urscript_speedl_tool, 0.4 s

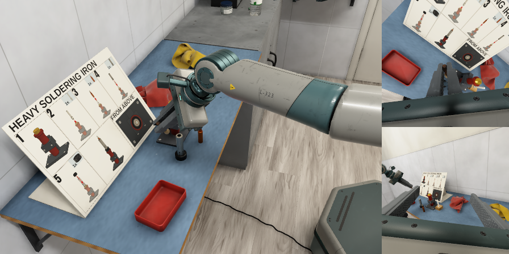R 311 389 1154, -94 7 -34, -30 29 91, 128. L -97 520 640, -53 77 35, -20 -51 83, 9. Camera 721, -3 64 77, 100 4 0

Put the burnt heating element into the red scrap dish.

speedl(in_tool([0.000, 0.000, 0.000, 0.00, 0.00, 0.00]), a=5) # right
rq_move(0) # right
speedl(in_tool([0.042, -0.188, 0.050, -0.14, -0.15, -0.63]), a=5) # left
rq_move(239) # left
